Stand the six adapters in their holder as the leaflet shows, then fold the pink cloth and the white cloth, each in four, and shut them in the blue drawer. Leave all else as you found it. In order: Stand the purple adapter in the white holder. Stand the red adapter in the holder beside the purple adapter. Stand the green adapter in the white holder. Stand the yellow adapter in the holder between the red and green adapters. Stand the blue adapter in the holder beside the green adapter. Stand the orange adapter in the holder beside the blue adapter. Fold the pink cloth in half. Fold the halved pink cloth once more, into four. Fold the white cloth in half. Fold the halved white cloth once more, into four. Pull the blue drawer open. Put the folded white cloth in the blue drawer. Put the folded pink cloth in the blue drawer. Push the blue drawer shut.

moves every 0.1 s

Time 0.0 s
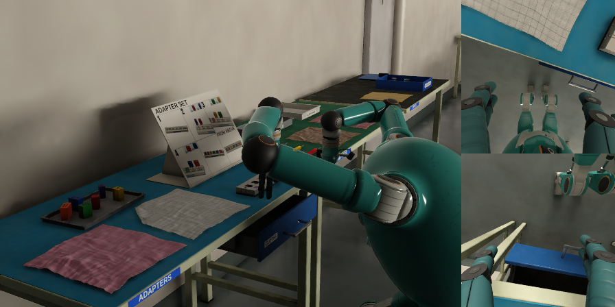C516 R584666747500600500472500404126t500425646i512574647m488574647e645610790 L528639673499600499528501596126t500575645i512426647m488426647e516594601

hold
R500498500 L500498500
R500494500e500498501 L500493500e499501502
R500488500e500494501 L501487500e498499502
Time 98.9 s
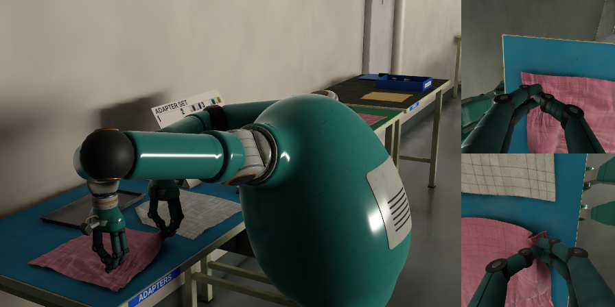C516 R453650619501600499586498450000t500496641i512505644m488506644e486591685 L428648568501600499413502550000t500500644i512498646m488498646e445564501

Lm500497501
R500500500 L500500500t500504500i500498500
Rt500515492m500486493 Li500499500
Ri500487494 Lt500500499i500500499m500500499
Lt500499499i500501499m500501499
Lt500498499i500502499m500502499
Rt500516491i500486493
Rm500485493 Lt500502500i500497500m500498500
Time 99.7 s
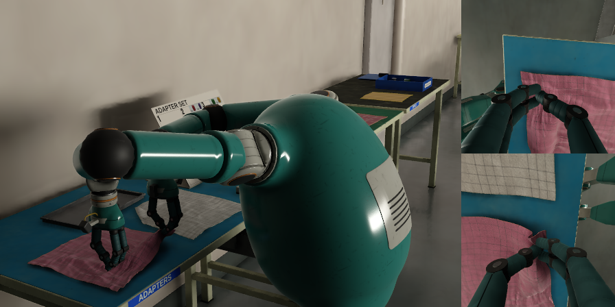C516 R453649618501600499586498450000t500496642i512504645m488505645e486591685 L427648568502600499413502550000t500504644i512496646m488496646e445564501

Lt500513501i500487501m500487501
Lt500517501i500486500m500480501
Lt500519501i500482500m500481500
Li500487500m500488500
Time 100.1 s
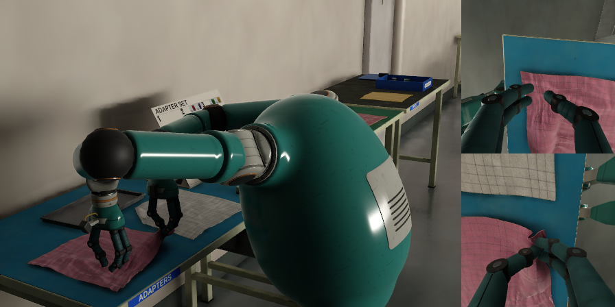C516 R453649618501600499586498450000t500496642i512504645m488505645e486591685 L427648568502600499413502550022t500520645i512483646m488480647e444564501

hold
hold
hold
hold
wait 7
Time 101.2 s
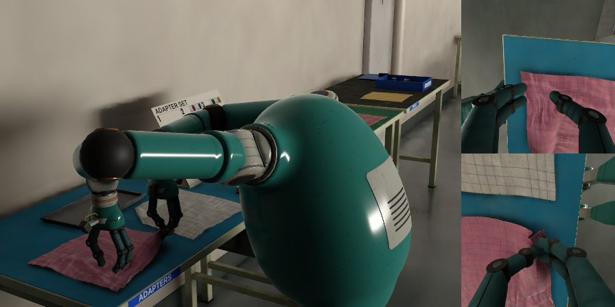C516 R453649618501600499586498450000t500496642i512504645m488505645e486591685 L427648568502600499413502550035t500527646i512475646m488475647e444564501

L504506499
L508514497
L511518496
L511519496
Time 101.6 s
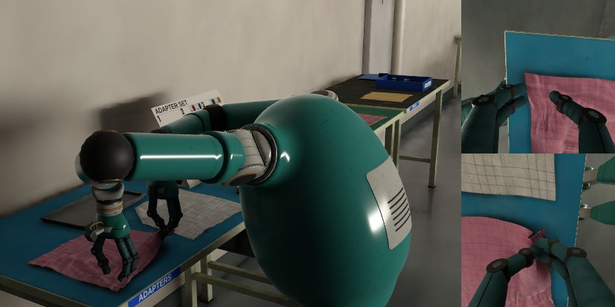C516 R453649618501600499586498450000t500496642i512504645m488505645e486591685 L431654567502600499413502550035t500527646i512475646m488475647e444565500

L508516497
L504512499
L501509500
L500508500
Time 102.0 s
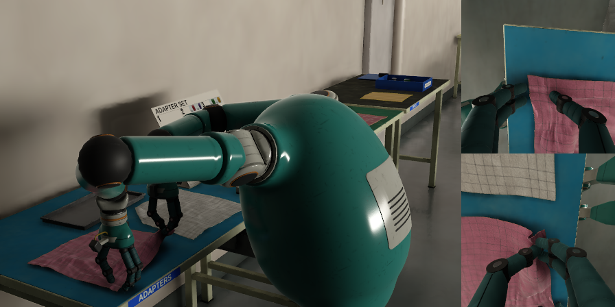C516 R453649618501600499586498450000t500496642i512504645m488505645e486591685 L432658566501600499413502550034t500526645i512475646m488475647e443567501

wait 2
L500504499
hold
Lt500500501i500502500m500502500
L500504500t500497500i500503500m500503500
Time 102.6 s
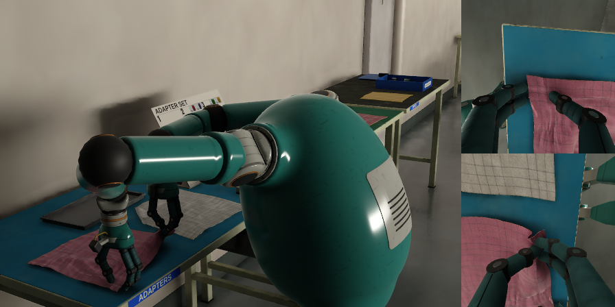C516 R453649618501600499586498450000t500496642i512504645m488505645e486591685 L432658566501600499413501550033t500525645i512475646m488475647e443567501

L498504500t500490498i500508498m500509498
L498504501t500484495i500513496m500514496
L498504501t500478491i500518494m500519494
L497503501t500482493i500515495m500516495
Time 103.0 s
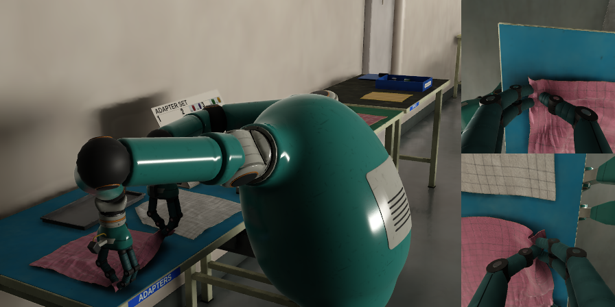C516 R453649618501600499586498450000t500496642i512504645m488505645e486591685 L431660567501600499413502550000t500506638i512490642m488491642e443568501

L496501502t500488496i500511497m500511497
L497500502t500492498i500509498m500508498
L497500502t500491497m500509497
L497501501t500491496i500510497m500510497
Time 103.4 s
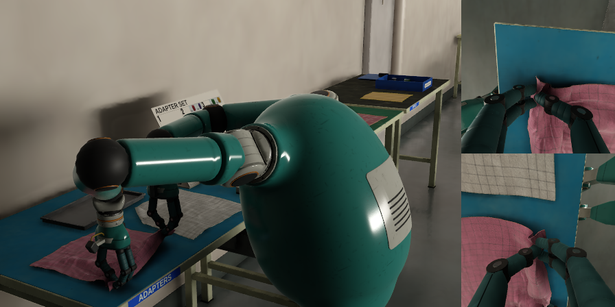C516 R453649618501600499586498450000t500496642i512504645m488505645e486591685 L430659568502600499413502550000t500504640i512492643m488492643e442568502

L497501501t500490495i500511496m500511496
L496502502
L496502502t500489495i500512496m500512496e497499504
hold
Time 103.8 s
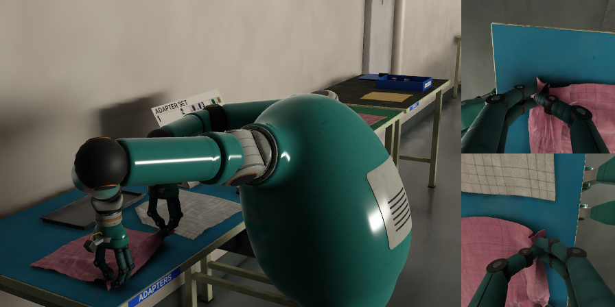C516 R453649618501600499586498450000t500496642i512504645m488505645e486591685 L429659568502600499413502550000t500504640i512493644m488493644e441568503

L498502501i500512495m500512495
L499502500t500487494i500513495m500513495
L499501500
L499496500t500487493m500513494
L499489500t500486493i500514494m500514494
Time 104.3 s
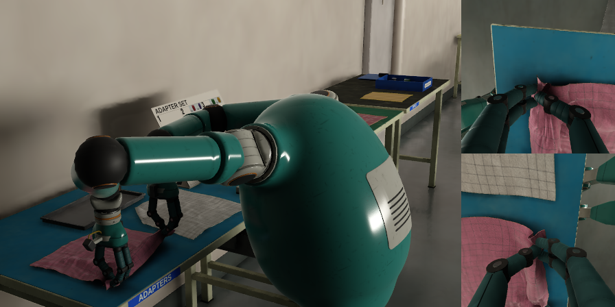C516 R453649618501600499586498450000t500496642i512504645m488505645e486591685 L428658568502600499413502550000t500504641i512493645m488494645e441568503

L498482501t500486492
L496478503
L496479503t500485492i500515493m500514493
L495484503
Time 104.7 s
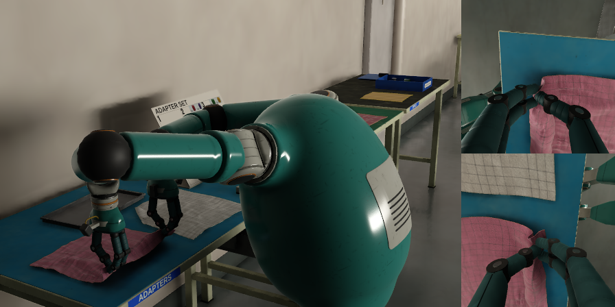C516 R453649618501600499586498450000t500496642i512504645m488505645e486591685 L427649569501600499413502550000t500504642i512494645m488494645e443565502

L496491502
Lm500515493
hold
hold
R501491500 L502491499
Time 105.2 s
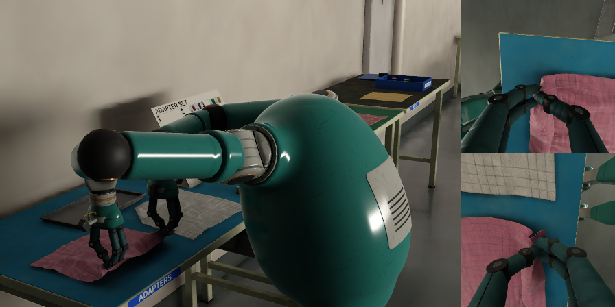C516 R453649618501600499586498450000t500496642i512504645m488505645e486591685 L426648570502600499413502550000t500504642i512494645m488494645e443564502

R503479499 L503480498t500484491
R506464497 L504465497501501501500
R508454496501501501500 L506453497
R509445495 L507444496500501500500
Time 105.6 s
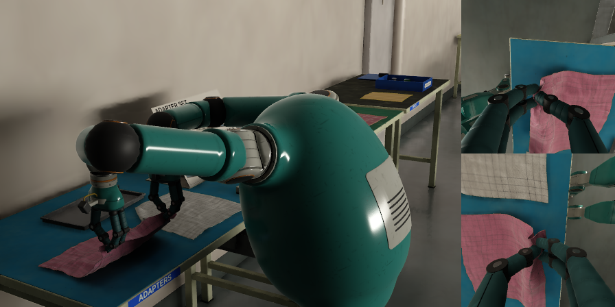C516 R455634617501600500586499449000t500496642i512504645m488505645e485583685 L428633568500600500414500551000t500504642i512493645m488494645e449559499

R511442494501501500500e499462495 L508442495500501500500
R514442493e502451495 L511441493
R518444490501501500500e504451493 L516442490500501500500
R524446487e508449492 L521444488
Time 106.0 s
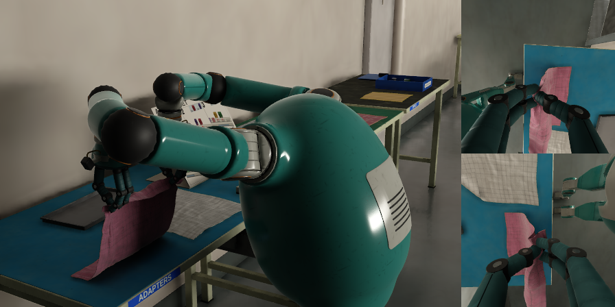C516 R461609614500600500585500448000t500496642i512504645m488505645e486564682 L433608565500600500415500552000t500504642i512493645m488494645e457553494

R526452486e509455491 L521449487
R514467493 L509468494
R499486502 L493489504500500499500
R481507511 L477510514
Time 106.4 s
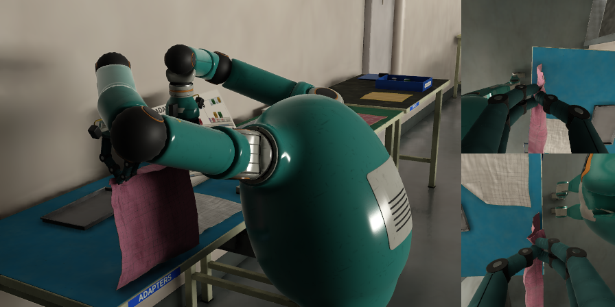C516 R467594610500600500585500448000t500496642i512504645m488505645e489551680 L437593563500600500415500552000t500504642i512493645m488494645e459553493

R469523518 L469524519
R465531520 L466531521
R466531520 L466531520
R466531520 L466531520
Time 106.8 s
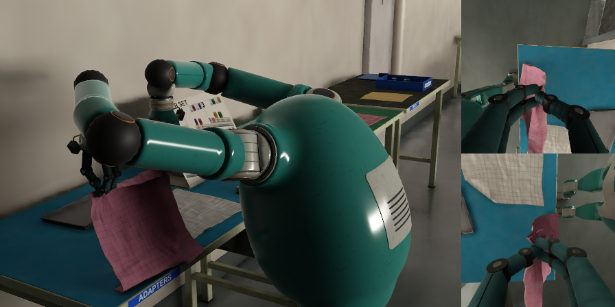C516 R453606619501600500585500448000t500496642i512504645m488505645e487560683 L423605571501600500415501553000t500504642i512493645m488494645e446557501

R466530520e498517505 L466532520e475512521
R466530519499500500500e498515502 L467531520
R466531520 L467530520
R466532520 L467532520
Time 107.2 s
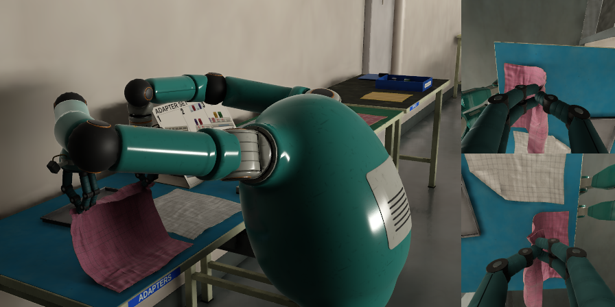C516 R438619628501600500585499448000t500496642i512504645m488505645e486568684 L408618580501600500415501552000t500504642i512493645m488494645e436563511

R466531519 L467532520
R467529519 L468530519
R470527518 L470528518500500501500
R476522514 L477522514
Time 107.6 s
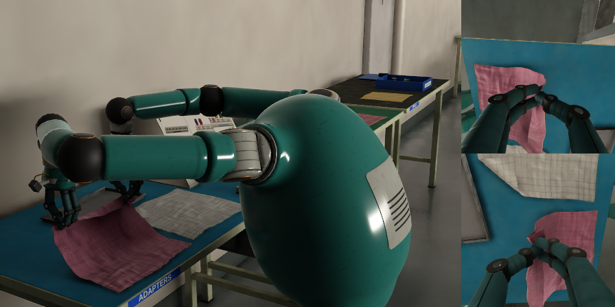C516 R424632637501600500585499448000t500496642i512504645m488505645e484576681 L394631589501600500415501553000t500504642i512493645m488494645e428572522

R483515509 L485515510
R492507504 L492507505
R498502501500500501500 L498502501
hold
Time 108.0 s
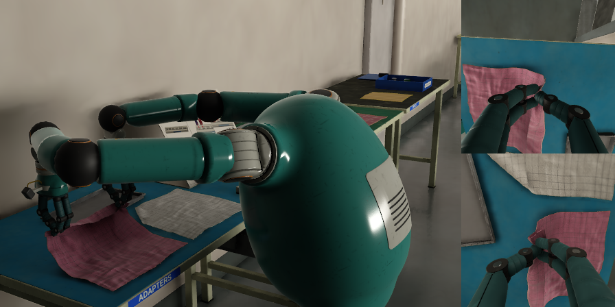C516 R420637640501600500585500448000t500496642i512504645m488505645e483579678 L390635591500600500415500553000t500504642i512493645m488494645e425574526

hold
hold
R508501496 L508501496
R517503492 L518502491
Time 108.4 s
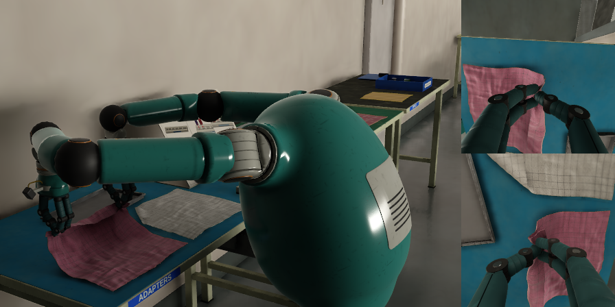C516 R421637639500600500585500448000t500496642i512504645m488505645e484579679 L391636591500600500415500553000t500504642i512493645m488494645e426574525

R527505488e505499517 L529503485
R534506484 L536505482
R538508482 L539507480
R537510481 L538509479
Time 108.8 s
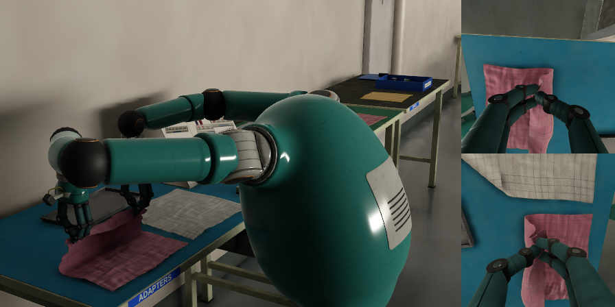C516 R434639632500600500585500448000t500496642i512504645m488505645e486579686 L406638583499600500415499553000t500504642i512493645m488494645e432571514

R535513480 L538512478
R535515480 L538514478
R534518480 L536518478
R531520482e500509497 L533521479
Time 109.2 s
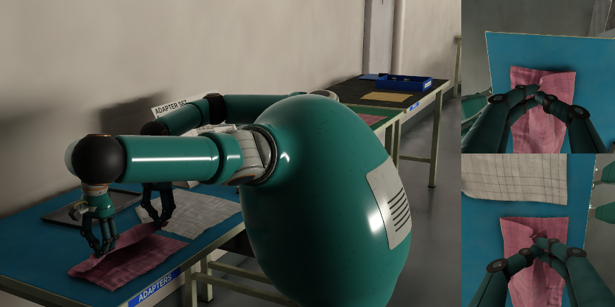C516 R449646623500600500585500448000t500496642i512504645m488505645e486584688 L422644574500600500415500552000t500504642i512493645m488494645e441566504

R524521486 L527522483
R516520490 L520521488
R509520494 L511520494
R503516498 L503517497t500485492
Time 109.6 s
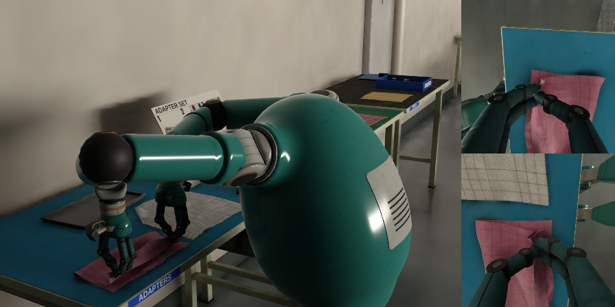C516 R457655618500600500585500448000t500496642i512504645m488505645e486588686 L431653568500600500415500552000t500504642i512493645m488494645e444566501

R501509499t500507496i500495497m500493496 L501510499t500493496i500507496m500507496
R502503499t500490501i500510501m500509500 L502503499t500510501i500493500m500492500
R503500499t500479503i500520502m500519501 L503500499t500521503i500483501m500482501
R503500499t500476504i500521502m500521502 L503500498t500524504i500481502m500480502
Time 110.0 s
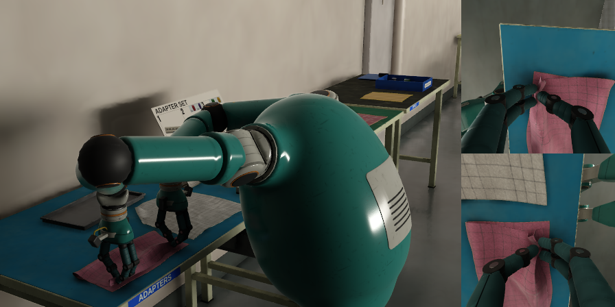C516 R458657618500600500585500448007t500488643i512512645m488512645e486590686 L432656568500600500415500552007t500512643i512488645m488487645e443567501

R502500498t500485502i500514501m500514501 L502500498t500515502i500486501m500486501
R503500498t500494501 L502500498t500506501i500494501m500494501
R503499498m500502500 L503500498i500498500m500499500
R502498499 L503499498
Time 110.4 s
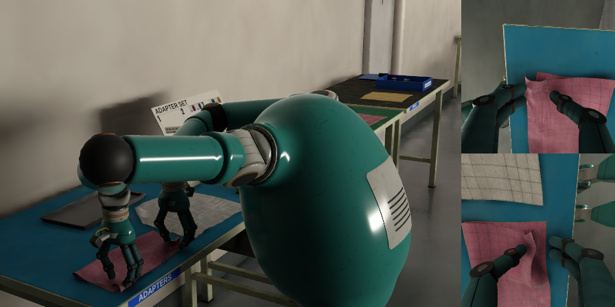C516 R459657617500600500585500448035t500473646i512526646m488526646e486590686 L433656567500600500415500552035t500527645i512474647m488474647e444566500

R501492499 L502492499
R501484500 L500483501500501500500t500504500i500496500m500496500
R501477503 L500474504500504500500t500506500i500494500m500494500
R503474508 L502470509500508500500
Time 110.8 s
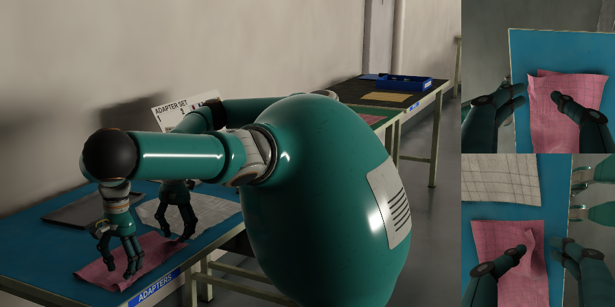C516 R460651617500600500585500448036t500473646i512526646m488526646e486586687 L433649567500600500416500555041t500530646i512471647m488471647e446563499

R505472517 L505469522500519500500
R509472526 L507472535500531500500e478508520
R511475536e516482533 L509481545500537500500
R514480543 L511490550500538500500
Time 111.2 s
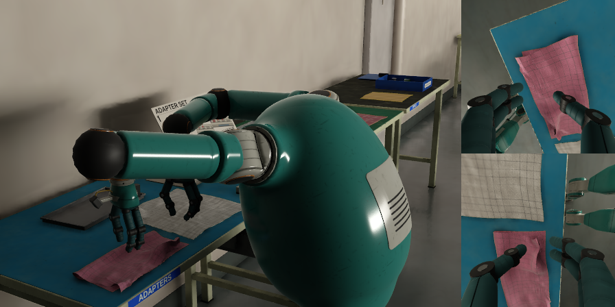C516 R463639628500600500585500448036t500473646i512526646m488526646e491579697 L436638581500600500445500583047t500533646i512468647m488469647e438566507

R515484547 L512495552500539499500
R516488548 L511496552500539500500
R516490548 L512496552500538500500
R516491546501500500500 L512496552500538500500e479511558
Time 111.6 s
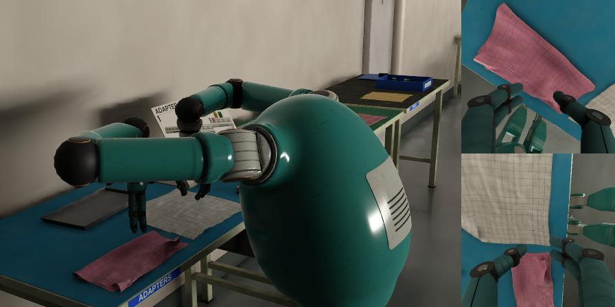C516 R470633648500600499585500448036t500473646i512526646m488526646e505576715 L441636603500600500500500600047t500533646i512468647m488468647e424575530

R515491542 L511497549501537500500
R512493537 L510497544501532500500
R509495528 L508499533500524500500
R506496519 L504499521500516500500
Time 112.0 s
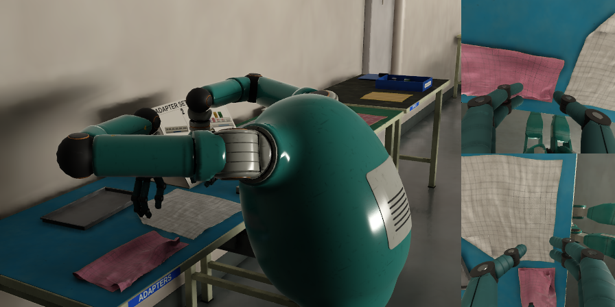C516 R476630665500600500585500448036t500473646i512526646m488526646e519574726 L446634622500600499546501589047t500533646i512468647m488468647e419578552

R503498509 L502499510501508500500
L501500503501503500500
L500500500
hold
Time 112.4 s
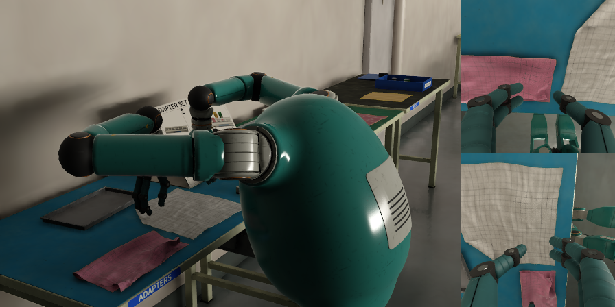C516 R477629667500600500585500448036t500473646i512526646m488526646e521574727 L446634624500600500553500585047t500533646i512468647m488468647e419579555

hold
L502507500
R500500500 L504515501499499501500
L507526503498499501500
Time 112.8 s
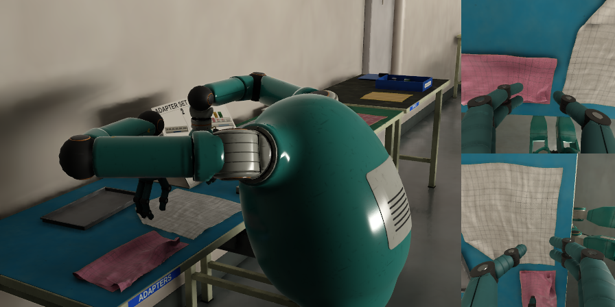C516 R477629667500600500585500448036t500473646i512526646m488526646e521574727 L447639625499600499552501585047t500533646i512468647m488468647e419580556

L509534505498499501500
L509535504498499501500
L508532503
L505525502499500501500
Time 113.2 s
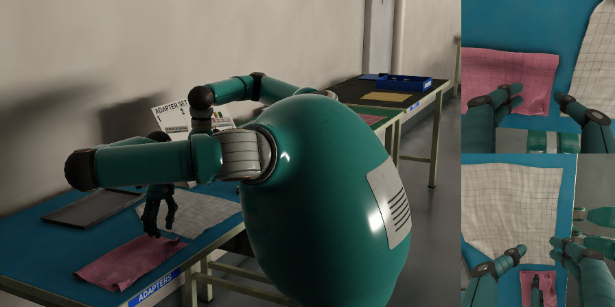C516 R477629667500600500585500448036t500473646i512526646m488526646e521574727 L451653626498600496551504586047t500533646i512468647m488468647e419589561

L501518501
L500512500
L500509499
L500507500
